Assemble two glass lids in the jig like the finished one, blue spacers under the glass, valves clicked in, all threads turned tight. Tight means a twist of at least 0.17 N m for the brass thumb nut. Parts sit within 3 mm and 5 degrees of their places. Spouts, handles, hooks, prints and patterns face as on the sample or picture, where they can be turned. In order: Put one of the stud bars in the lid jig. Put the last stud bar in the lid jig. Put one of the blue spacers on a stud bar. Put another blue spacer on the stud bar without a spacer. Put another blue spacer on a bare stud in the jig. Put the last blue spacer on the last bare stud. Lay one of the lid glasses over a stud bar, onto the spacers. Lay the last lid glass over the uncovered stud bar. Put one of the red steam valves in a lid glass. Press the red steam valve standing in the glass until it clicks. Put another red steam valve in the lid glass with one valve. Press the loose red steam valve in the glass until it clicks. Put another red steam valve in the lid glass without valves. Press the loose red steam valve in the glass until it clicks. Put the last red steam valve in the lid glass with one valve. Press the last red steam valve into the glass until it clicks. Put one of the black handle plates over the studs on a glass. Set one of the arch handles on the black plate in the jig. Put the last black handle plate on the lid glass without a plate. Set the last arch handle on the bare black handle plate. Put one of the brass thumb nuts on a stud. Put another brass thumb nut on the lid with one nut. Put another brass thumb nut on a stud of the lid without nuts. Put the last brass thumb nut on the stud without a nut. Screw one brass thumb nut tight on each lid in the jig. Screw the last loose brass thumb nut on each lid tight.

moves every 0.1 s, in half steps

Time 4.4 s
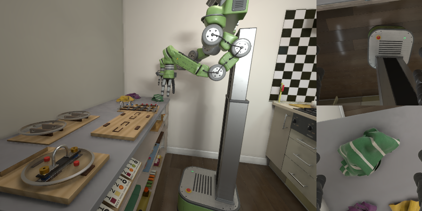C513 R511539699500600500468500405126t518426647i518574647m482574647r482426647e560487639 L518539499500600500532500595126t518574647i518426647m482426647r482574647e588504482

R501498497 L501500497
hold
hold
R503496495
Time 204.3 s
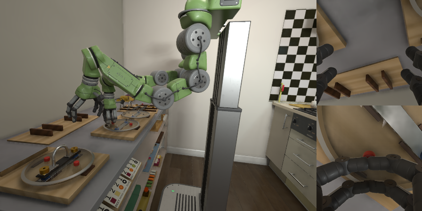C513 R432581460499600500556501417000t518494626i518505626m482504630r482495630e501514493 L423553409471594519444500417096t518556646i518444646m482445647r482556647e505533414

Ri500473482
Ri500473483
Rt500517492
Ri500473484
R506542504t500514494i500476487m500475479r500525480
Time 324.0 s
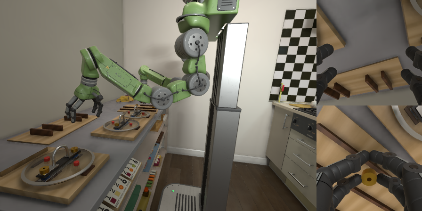C513 R470567560500600501421500438000t519494646i518507646m482517646r482482646e538524527 L421554409471594519444500417096t518556646i518444646m482445647r482556647e505532414

R488480422498462501500
R488480422498462501500
R488480422498462501500
R489480424497462499500
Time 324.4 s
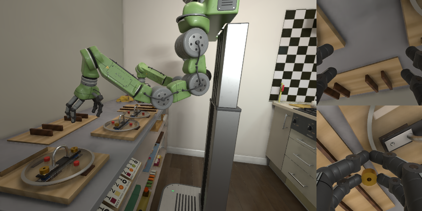C513 R468562543500600501442500419000t519494646i518507646m482517646r482482646e539523523 L421554409471594519444500417096t518556646i518444646m482445647r482556647e505532414

R489480424497462499500
R489482424500462500500
R489486424500462500500
R489492424498462501500
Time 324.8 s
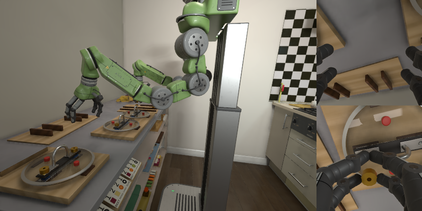C513 R465559527500600501466501406000t519494646i518507646m482517646r482482646e538522520 L421554409471594519444500417096t518556646i518444646m482445647r482556647e505532414

R489496424498462501500
R489500424498462501500
R489500424498462501500
R489504424498462501500
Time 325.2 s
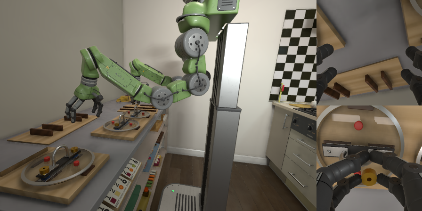C513 R462559510500600500494500400000t519494646i518507646m482517646r482482646e535522517 L421554409471594519444500417096t518556646i518444646m482445647r482556647e505532414

R489506424500462500500
R489506424500462500500
R491504423498462501500
R491506423498462501500
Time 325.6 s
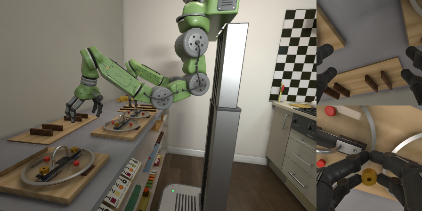C513 R460560494500600501522500403000t519494646i518507646m482517646r482482646e530523512 L421554409471594519444500417096t518556646i518444646m482445647r482556647e505532414

R489510424498462501500
R490520432498466501500e479502475
R492530444498472501500e487502479
R497538467498482501500e496508489
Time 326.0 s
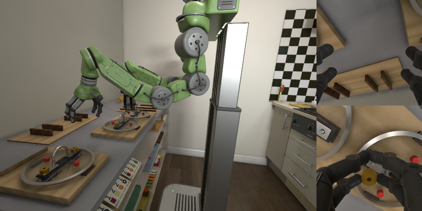C513 R457565479501600500546500411000t519494646i518507646m482517646r482482646e526524506 L421554409471594519444500417096t518556646i518444646m482445647r482556647e505532414

R501540489
R503524501
hold
hold
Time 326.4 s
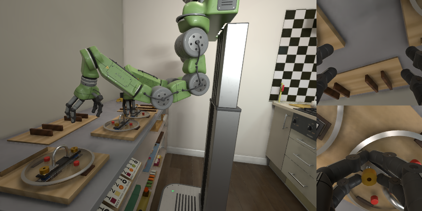C513 R457570477500600500549500413000t519494646i518507646m482517646r482482646e526526506 L421554409471594519444500417096t518556646i518444646m482445647r482556647e505532414

Rt500502499
hold
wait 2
R503500503
hold
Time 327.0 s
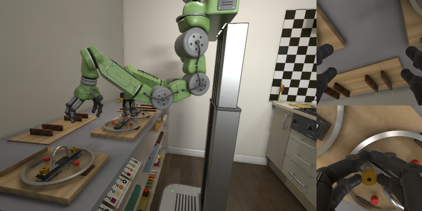C513 R457570477500600500548499413000t519494646i518507646m482517646r482482646e526526506 L421554409471594519444500417096t518556646i518444646m482445647r482556647e505532414

R503498503
hold
hold
R501508502502500499500
R500516500503500497500
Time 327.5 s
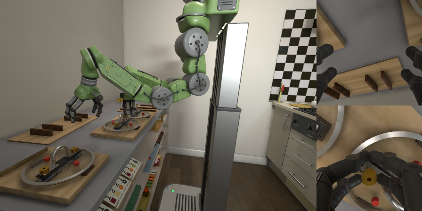C513 R457571478500600500548500413000t519494646i518507646m482517646r482482646e526526506 L421554409471594519444500417096t518556646i518444646m482445647r482556647e505532414

R500518500
R500512500
R503508501
R503506501
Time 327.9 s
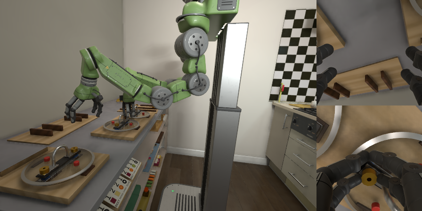C513 R457574477502600501548500413000t519494646i518507646m482517646r482482646e525527506 L421554409471594519444500417096t518556646i518444646m482445647r482556647e505532414

R503504501
R503504501
Rm500497499
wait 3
Rt500500499i500499499m500498499r500503499
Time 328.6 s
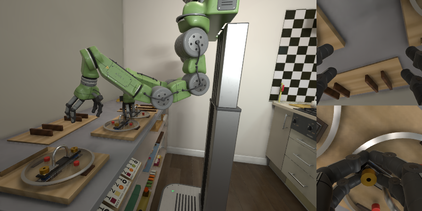C513 R457575477502600501548500412000t519494646i518507646m482516646r482481646e526528506 L421554409471594519444500417096t518556646i518444646m482445647r482556647e505532414

Rt500491500i500508500m500502500r500499500
Rt500483501i500516501m500506501r500496501
Rt500483501i500517501m500507501r500495501
Rr500496500
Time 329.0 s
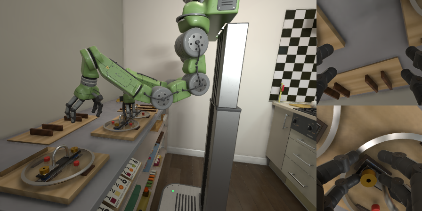C513 R457575477502600501548500413028t519477647i518521647m482522647r482478647e526528506 L421554409471594519444500417096t518556646i518444646m482445647r482556647e505532414

hold
Rt500499500
hold
Rt500501500i500499500
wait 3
R503482501
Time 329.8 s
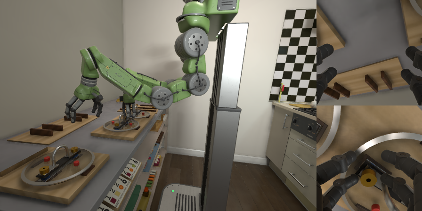C513 R457575477502600501548500413032t519476647i518524647m482524647r482476646e526528506 L421554409471594519444500417096t518556646i518444646m482445647r482556647e505532414

R501462504
R502440512
R505430528500504500500
R505444559500510500500
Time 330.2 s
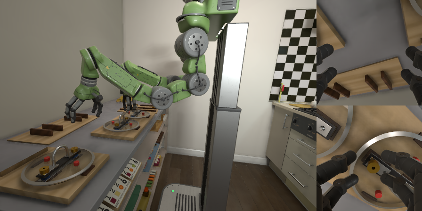C513 R457563481501600501547500412031t519476647i518524647m482524647r482476646e526522507 L421554409471594519444500417096t518556646i518444646m482445647r482556647e505532414

R507470590500516500500
R509484607500518500500
R510488611500518500500
R512492610502518499500
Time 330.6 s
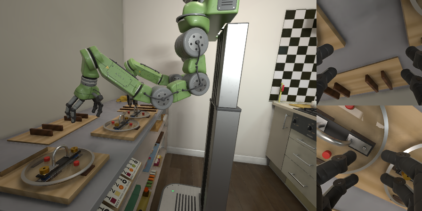C513 R458559504501600500535500406031t519476647i518524647m482524647r482476646e530519514 L421554409471594519444500417096t518556646i518444646m482445647r482556647e505532414

R513496607502518499500
R515496607502518499500
R517498608502518499500
R519504607501518502500
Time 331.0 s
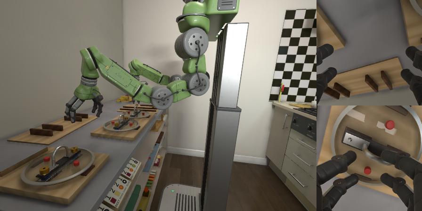C513 R461559526501600500522499403031t519476647i518524647m482524647r482476646e533520520 L421554409471594519444500417096t518556646i518444646m482445647r482556647e505532414

R521508607503518501500
R524514604502518499500
R526518603502516499500
R528522602503516501500
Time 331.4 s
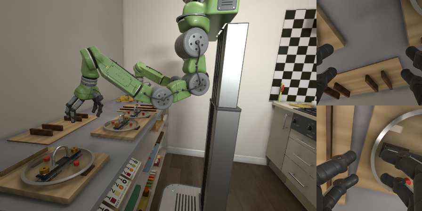C513 R466562549501600500510500400031t519476647i518524647m482524647r482476646e535522525 L421554409471594519444500417096t518556646i518444646m482445647r482556647e505532414

R530522602503518501500
R532522601503518501500
R536520600501518502500
R538520599500518500500
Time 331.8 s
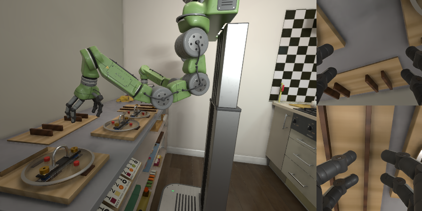C513 R473567570500600499496499400031t519476647i518524647m482524647r482476646e535526530 L421554409471594519444500417096t518556646i518444646m482445647r482556647e505532414

R540522599502518499500e498504532
R540522599503518501500e497506535 Le500498500
R541520596503518501500
R539518590503516501500
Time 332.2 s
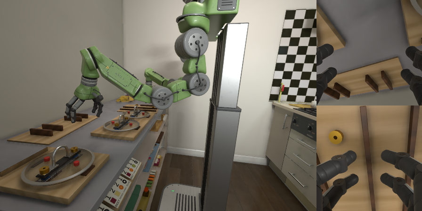C513 R481572591500600499483499401031t519476647i518524647m482524647r482476646e534528538 L422554409471594519444500417096t518556646i518444646m482445647r482556647e505532414

R536516581503514501500
R529514562502512499500
R521508544502508499500
R510502522
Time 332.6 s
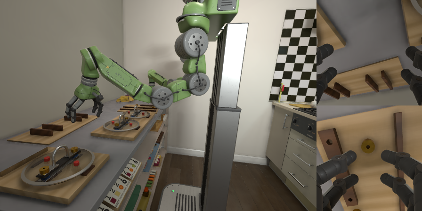C513 R486575603500600499476499403031t519476647i518524647m482524647r482476646e534528545 L422554409471594519444500417096t518556646i518444646m482445647r482556647e505532414

hold
hold
hold
hold
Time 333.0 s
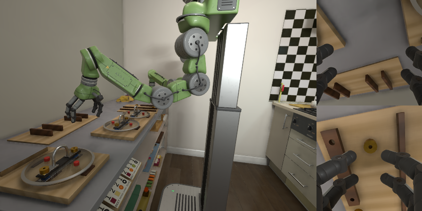C513 R486574604500600500476500403031t519476647i518524647m482524647r482476646e534528545 L422554409471594519444500417096t518556646i518444646m482445647r482556647e505532414

hold
R501500497
hold
R501498497
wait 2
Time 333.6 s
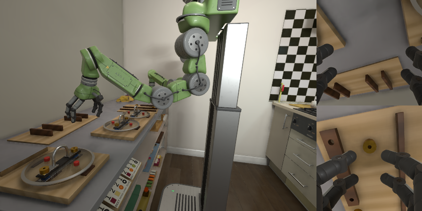C513 R486575603500600500476500403031t519476647i518524647m482524647r482476646e534529545 L422554409471594519444500417096t518556646i518444646m482445647r482556647e505532414

R500516500500502500500
R500534500
R499544498
R502542499
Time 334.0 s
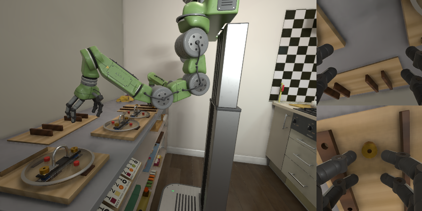C513 R486582603500600500475500403031t519476647i518524647m482524647r482476646e534531545 L421554409471594519444500417096t518556646i518444646m482445647r482556647e505532414

R502532499
R502520499
hold
hold
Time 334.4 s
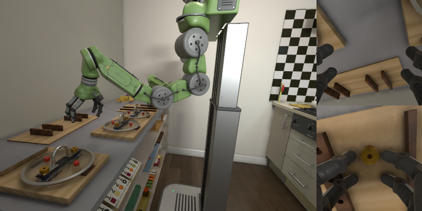C513 R486586603500600500475500403031t519476647i518524647m482524647r482476646e534534544 L422554409471594519444500417096t518556646i518444646m482445647r482556647e505532414

R502500499t500503500i500497500m500497500r500502500
Rt500505500i500495500m500495500r500504500
Rt500505500i500495500m500495500r500504500
Rt500505500i500495500m500495500r500504500
R502500499t500505500i500494500m500495500r500504500
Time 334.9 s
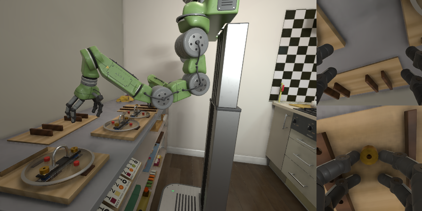C513 R486586603500600500475500403022t519481647i518520647m482519647r482480646e534534544 L422554409471594519444500417096t518556646i518444646m482445647r482556647e505532414

Rt500506500m500495500r500504500
Rt500500499i500499500m500495500r500504501
Rm500495500r500504500
Rm500495500r500505500
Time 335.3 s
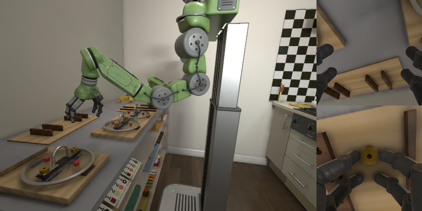C513 R486585603500600500475500403021t519482647i518519647m482513647r482484647e534534544 L422554409471594519444500417096t518556646i518444646m482445647r482556647e505532414

Rm500495500r500506500
Rm500494500r500505500
Rt500499500m500494500r500505500
Rr500506500
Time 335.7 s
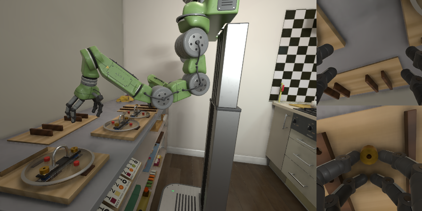C513 R486585603500600500475500403022t519481646i518519647m482507647r482490647e534534544 L422554409471594519444500417096t518556646i518444646m482445647r482556647e505532414

Rr500506500
Rt500504499i500494498m500495498r500505498
Rt500511497i500484494m500485492r500513493
Rt500517493i500476489m500476486r500521487
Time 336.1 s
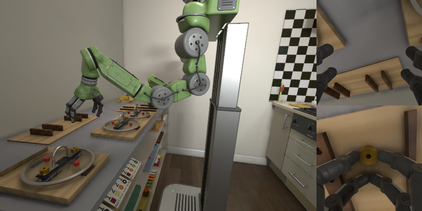C513 R486586603500600500475500403019t519482646i518517646m482505647r482493647e534534544 L422554409471594519444500417096t518556646i518444646m482445647r482556647e505532414

Rt500517493i500475488m500475485r500523486
Ri500475489
Rm500476486
hold
hold
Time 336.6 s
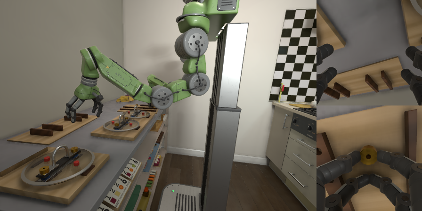C513 R486586603500600500475500403017t519483646i518516646m482504646r482494646e534534544 L422554409471594519444500417096t518556646i518444646m482445647r482556647e505532414

R501480497
R499462492500502500500
R490450470500508500500
R481448443500516500500
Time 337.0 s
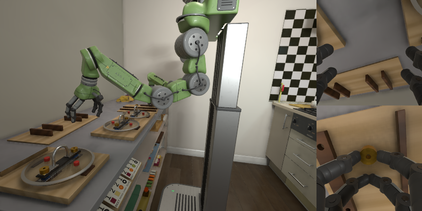C513 R485580601500600500473500404017t519483646i518516646m482504646r482494646e534531543 L421554410471594519444500417096t518556646i518444646m482445647r482556647e505532414

R471452421500522500500
R466462406500526500500
R464470398498528501500
R462472399498530501500e504482463
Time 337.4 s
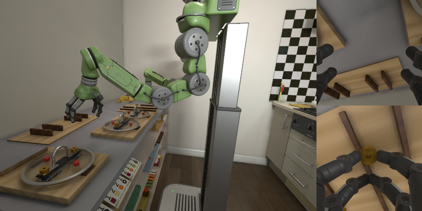C513 R479572585500600501458501409017t519483646i518516646m482504646r482494646e536526534 L422554409471594519444500417096t518556646i518444646m482445647r482556647e505532414

R462472399498528501500e500488468
R462472399498528501500e497492473
R464472398498530501500e496494476
R464472398498530501500e490494478
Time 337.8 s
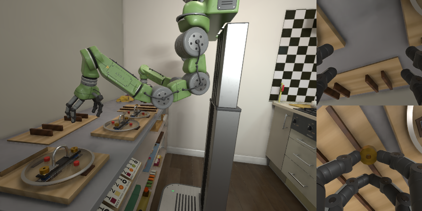C513 R470565561500600501438501422017t519483646i518516646m482504646r482494646e536524528 L421554409471594519444500417096t518556646i518444646m482445647r482556647e505532414

R463472396497528499500e483490480
R462478401497526499500e481490481
R471504419498522501500e486504484
R481532443498516501500
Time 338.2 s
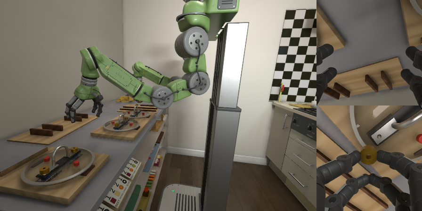C513 R462562541500600501424501434017t519483646i518516646m482504646r482494646e534523524 L421554409471594519444500417096t518556646i518444646m482445647r482556647e505532414

R490546472498510501500
R497542491
R502526499
hold
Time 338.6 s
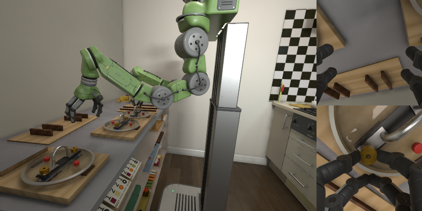C513 R461570537500600501422501438017t519483646i518516646m482504646r482494646e534528523 L421554409471594519444500417096t518556646i518444646m482445647r482556647e505532414

hold
hold
R503508501
R503516503
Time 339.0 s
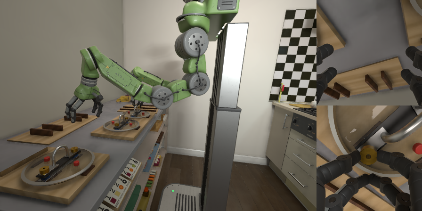C513 R461571537500600500422500438017t519483646i518516646m482504646r482494646e534529523 L422554409471594519444500417096t518556646i518444646m482445647r482556647e505532414

R503516503
R503512501
R503508501
R503506501
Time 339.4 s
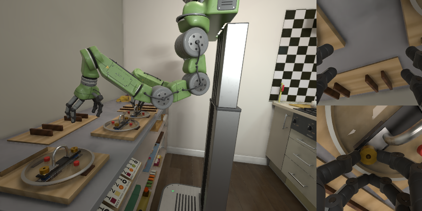C513 R461574538500600500422500438017t519483646i518516646m482504646r482494646e534530523 L421554409471594519444500417096t518556646i518444646m482445647r482556647e505532414

R502506499
R502504499
R502502499t500517493i500477490
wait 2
Rt500509497i500488496m500487494r500512495
Rt499500500i500499500m500499500r500501500
Rt500499500i500501500m500501500r500499500
